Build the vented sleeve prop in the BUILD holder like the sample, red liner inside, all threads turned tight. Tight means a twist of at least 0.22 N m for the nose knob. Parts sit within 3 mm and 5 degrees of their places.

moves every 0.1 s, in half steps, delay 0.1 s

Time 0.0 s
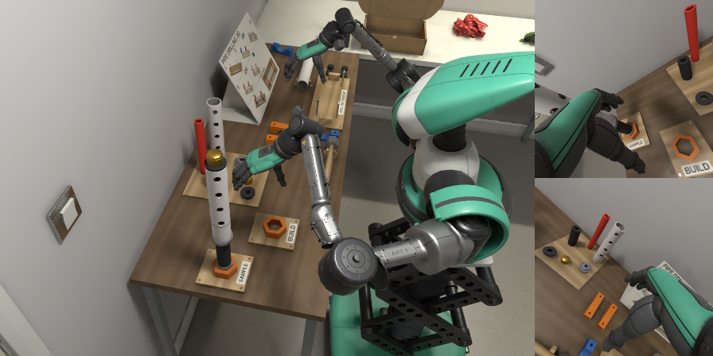C544 R536699578500600499400500506096t515488623i521606624m504606625r487607622l472604602e620706594 L499708466500600500600500493096t515512623i521394624m504394625r487393622l472396602e543683384

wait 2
Ri501500500r500489501l500498501
Ri502500500m501500500r500458494l502476507
Ri502500500m502500500r502437467l506446496
Rm502500500r503449447l507439468
Rr502477457l505461455
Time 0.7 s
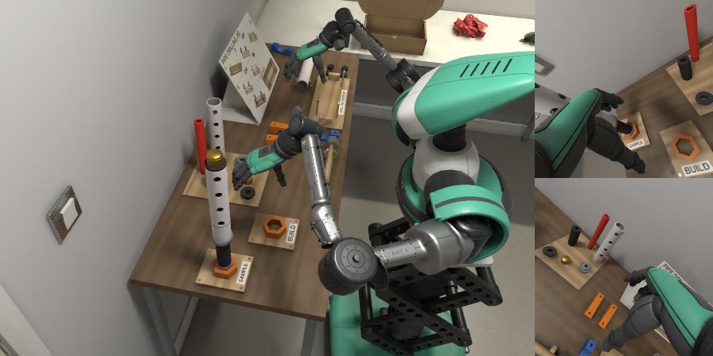C544 R536700578500600499400500506096t515488623i523605624m505606625r488562613l474577609e620706594 L499708466500600500600500493096t515512623i521394624m504394625r487393622l472396602e543683384

Rl501489465
Rr500500496l500500486
Rr500500498l501500497
R502494499r500500498l501500498 L500494500
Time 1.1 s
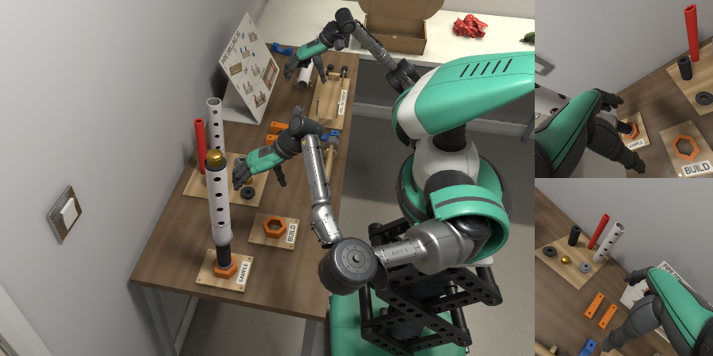C544 R536699578500600499400500506096t515488623i523606624m506606625r490539571l478538563e620706594 L499708466500600500600500493096t515512623i521394624m504394625r487393622l472396602e543683384

R503482501r500500498e496490498 L503480501e500508507
R503464501r500500498e495476496 L503462501501500502500e502504513
R503450501501500502500r500500498l500500498e498460497 L503448501e506490515
R503444498e500450500 L504444499e507484517
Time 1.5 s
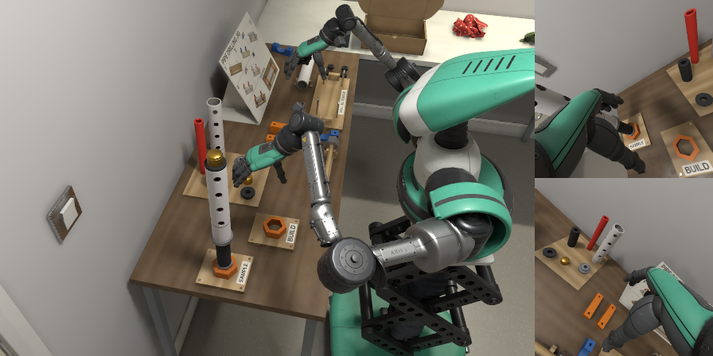C544 R536696578500600499400500506096t515488623i523606624m506606625r490539568l479538562e620704594 L499703466499600500600501493096t515512623i521394624m504394625r487393622l472396602e543684386

R502442499e500446500 L502444499e507478517
R500448500r500501499l500501499e502448499 L500452500e507474514
R498458501e504456499 L497458499e510474510
R498458501e504456499 L500458500e508474511
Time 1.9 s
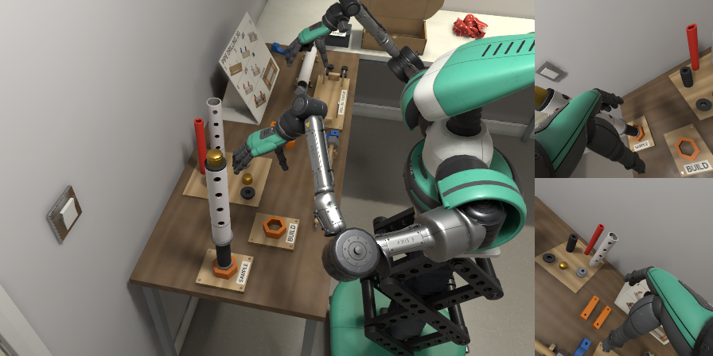C544 R536684578500600500400500506096t515488623i523606624m506606625r490539567l479539560e620693594 L500692465499600500600501493096t515512623i521394624m504394625r487393622l472396602e545679389

R500458500e503456498 L500458500e508474511
R500460500e503458498 L500460500e508474511
R499460498e502458499 L498460501e508474511
R497462500e500460497 L498462501e508480514
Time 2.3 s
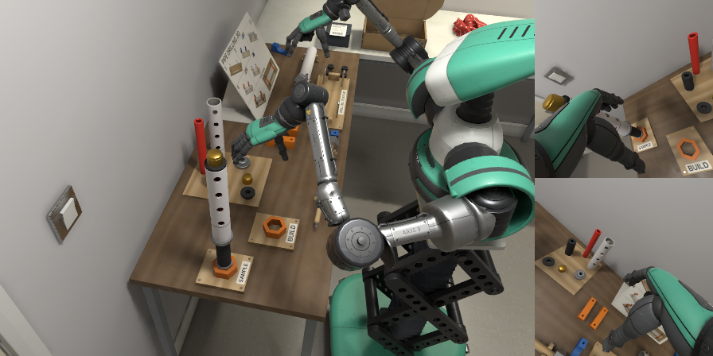C544 R536676578500600500400500506096t515488623i523606624m506606625r490540566l479539559e620684594 L499684465499600500600501494096t515512623i521394624m504394625r487393622l472396602e546674391

R498466501e499468496 L498468501e509484513
R498478501e495480493 L500478500e509494513
R499492498499500498500e494496495 L500494500e504508512
Re497500500
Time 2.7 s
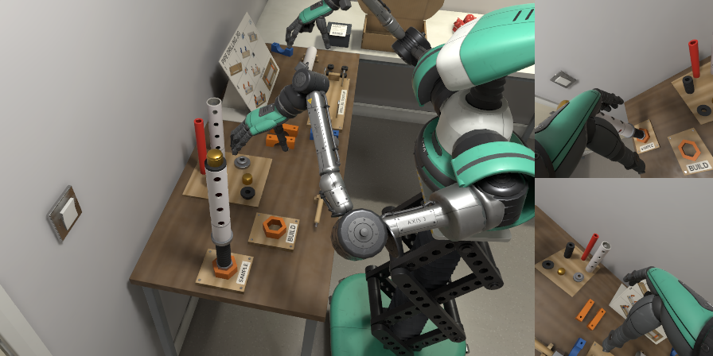C544 R536669578500600500400500506096t515488623i523606624m506606625r490540566l479539559e620677593 L499677466499600500600501493096t515512623i521394624m504394625r487393622l472396602e548671394

hold
hold
hold
R507520493500502497500t500504501i500493501m500496500 L523506484510498500500e510504466
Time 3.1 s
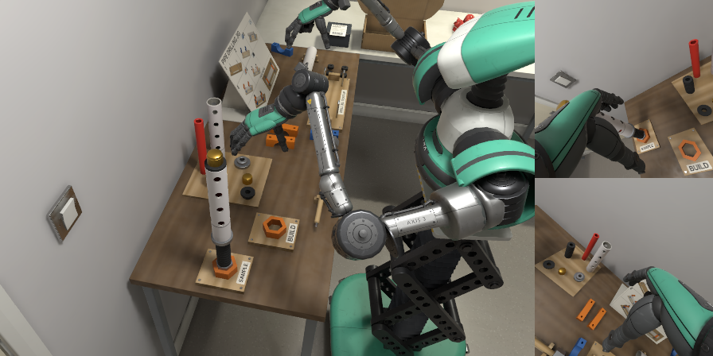C544 R535669578501600499400501506096t515488623i523606624m506606625r490540566l479539559e620677593 L499678466499600500600501493096t515512623i521394624m504394625r487393622l472396602e548672395

R511548485501502494500t500509501i500488501m500491500 L544520465522494500500e527520427
R516582474499504488500t500511501i501486501m500488500 L558532430537490501500
R519602465500506486500t500513500i501488500m500488500 L557536399550486502500
R521618461499506484500t500512500i500489500m500488500 L534532371554482501500
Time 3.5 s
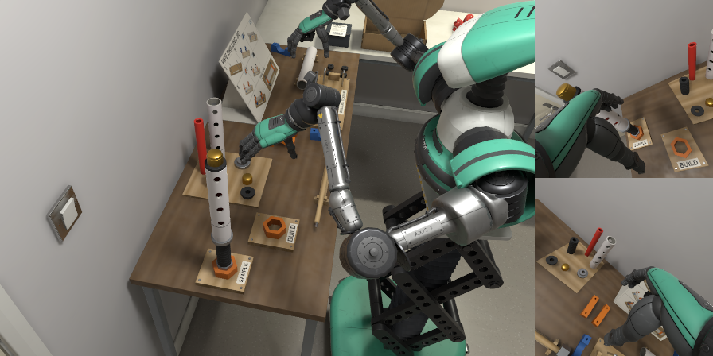C544 R537679575505600499400505508085t515496624i523594626m506598625r490540566l479539559e620684591 L506681460498599513600502497096t515512623i521394624m504394625r487393622l472396602e554677382

R524622461499506484500t500513500i500489500m500488500 L504522358553480499500
R523624462497506482500t500514500i500489500m500488500 L475512356549480500500
R523626462499506481500t500512500i500489500m500488500 L457508362543480502500
R522626465499506481500t500509500i500495500m500490500 L451512366538480503500e616464432
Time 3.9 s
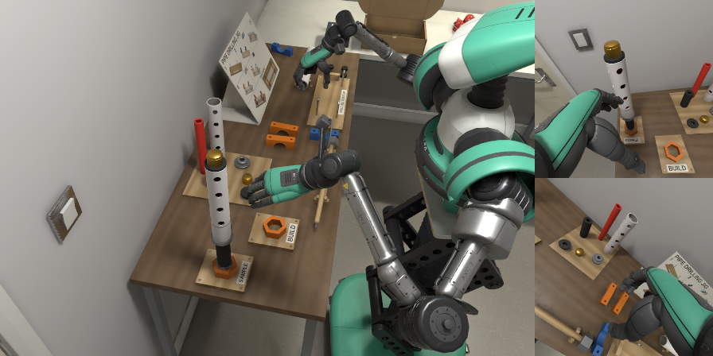C544 R542703567516599497402516512054t515512624i524579626m506583625r490540566l479539559e627697585 L508686434493588548599502511096t515512623i521394624m504394625r487393622l472396602e582684353

R522626465499508484500t500502500i500496500m500495500 L451520373534478503500
R522626462499508484500t500502500m500497500 L466526399527482503500
R522624462499506484500t500502499i500497499m500498499 L482524429519486503500
R522622465497506485500t501511498i499494499m500494498r500500498l500500498 L495516465
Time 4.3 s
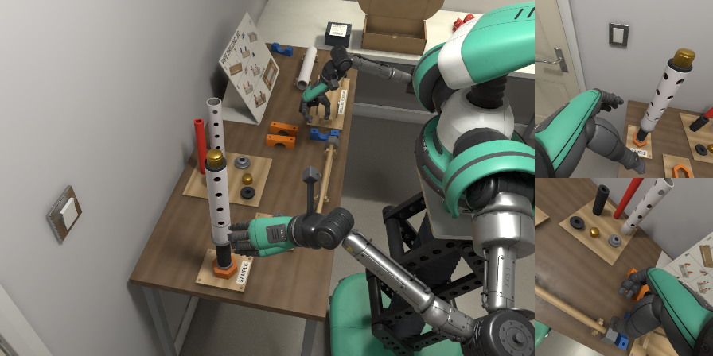C544 R547729560528596495406528517039t515519624i524573626m506573625r490540566l479539559e634704580 L499689410484574565597500524096t515512623i521394624m504394625r487393622l472396602e602676342

R522616468497506485500t500501500i500499500m500499500r500500499l501500500 L498506487
R518592473496504488500t500507500i500497500m500497500r500500498l500500499
R511566480499504491500t499496501i500504500m500503501r500500501l500500501
R505534489i500503500
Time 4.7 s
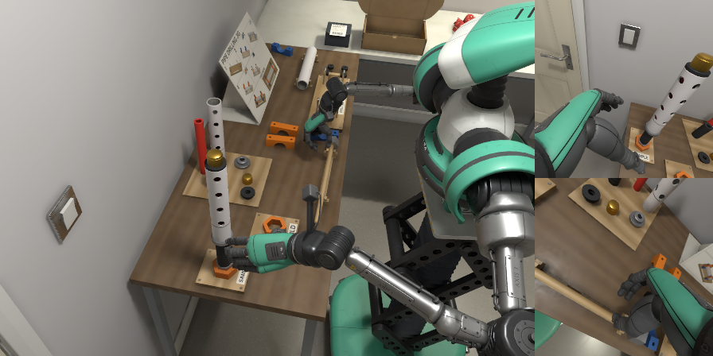C544 R552752553538592492410539519030t515525624i524569625m506570625r490540565l479539559e637708576 L498690406481571568596500527096t515512623i521394624m504394625r487393622l472396602e606675341

R502512496
hold
Rt500499500
R500498500
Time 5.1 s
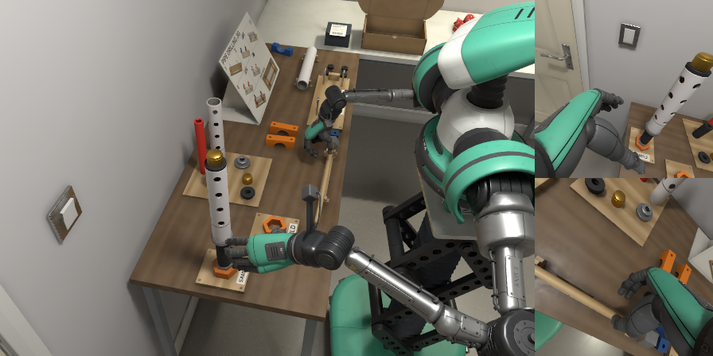C544 R553756551539592491411540521035t515522624i524572625m506572625r490540566l478539559e637709575 L498691406481571568596500527096t515512623i521394624m504394625r487393622l472396602e606675341

hold
R500498500
R500496500
hold
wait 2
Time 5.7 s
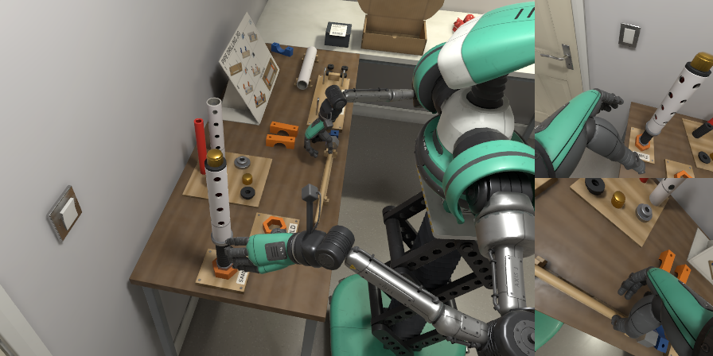C544 R553756551539592491411540521035t515522624i524572625m506572625r490540566l478539559e637709575 L498691406481571568596500527096t515512623i521394624m504394625r487393622l472396602e606675341

R508514497
R515530494499498498500
R523542491
R521544492
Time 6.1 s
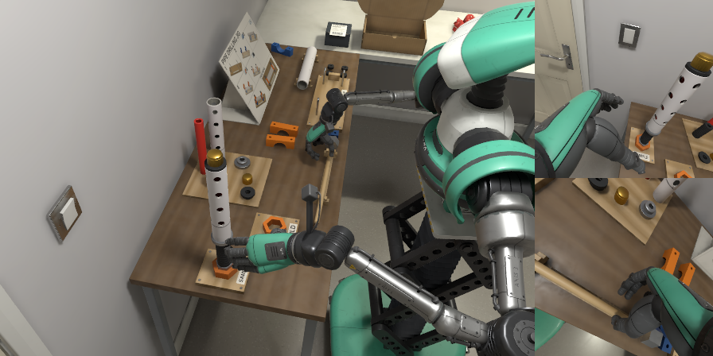C544 R555760551540591491411541520036t515522624i524572625m506572625r490540566l478539559e639710574 L498691406481571568596500527096t515512623i521394624m504394625r487393622l472396602e605675341

R518540495
R515532497
R509518499
hold
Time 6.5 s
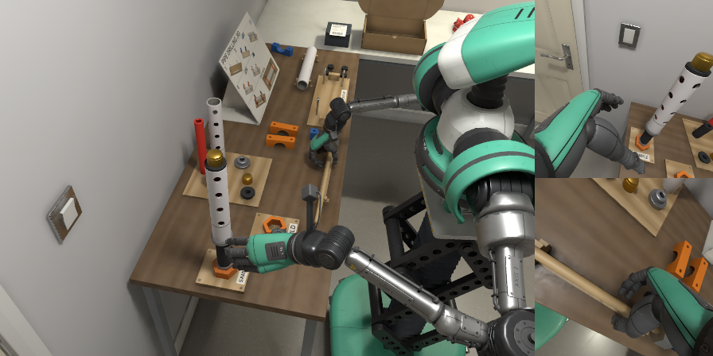C544 R559767549540591491411541520036t515522624i524572625m506572625r490540566l478539559e642710573 L498691406481571568596500527096t515512623i521394624m504394625r487393622l472396602e606675341

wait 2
R499498498t500505500i500496500m500496500
hold
Ri500496500m500495500
Rt500504500i500496500m500495500
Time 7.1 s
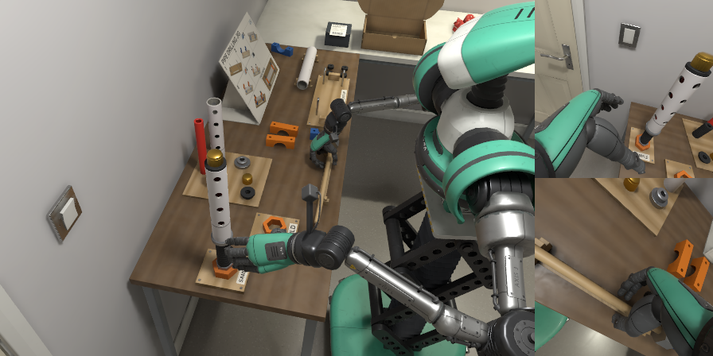C544 R559767549540591491411541520029t515525624i524569625m506570625r490540566l478539559e643710572 L498691406481571568596500527096t515512623i521394624m504394625r487393622l472396602e606675341

Ri500496500m500495500
Rt500503500i500496500m500495500
Rt500504500i500496500m500495500
Ri500496500m500495500
